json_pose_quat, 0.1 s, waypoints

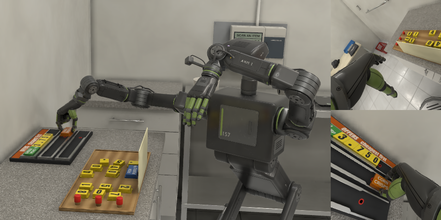R 338 -692 35, 0 3 -100, 48 -88 -3, 19, tips 15 23 124, 15 68 125, 7 45 63, -10 43 56, -22 41 51. L 426 -8 238, 0 0 -100, -100 0 0, 96, tips 15 12 123, 21 -106 124, 4 -106 125, -13 -107 122, -28 -104 102. Base. Camera 1712 715 671, -81 -53 -27, -55 83 3
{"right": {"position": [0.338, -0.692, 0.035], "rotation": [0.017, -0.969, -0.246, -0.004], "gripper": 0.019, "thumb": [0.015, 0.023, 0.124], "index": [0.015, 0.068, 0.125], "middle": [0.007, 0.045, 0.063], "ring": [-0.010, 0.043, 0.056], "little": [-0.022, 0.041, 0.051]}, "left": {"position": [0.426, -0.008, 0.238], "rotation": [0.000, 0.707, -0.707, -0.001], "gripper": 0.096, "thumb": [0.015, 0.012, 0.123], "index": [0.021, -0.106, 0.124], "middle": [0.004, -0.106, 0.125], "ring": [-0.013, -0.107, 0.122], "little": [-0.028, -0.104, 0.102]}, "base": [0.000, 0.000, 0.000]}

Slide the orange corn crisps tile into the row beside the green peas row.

{"right": {"position": [0.345, -0.688, 0.035], "rotation": [0.008, -0.969, -0.246, -0.008], "gripper": 0.004, "thumb": [0.015, 0.028, 0.123], "index": [0.015, 0.064, 0.124], "middle": [0.007, 0.044, 0.063], "little": [-0.021, 0.040, 0.052]}, "left": {"position": [0.427, -0.009, 0.238]}, "base": [0.000, -0.001, 0.001]}
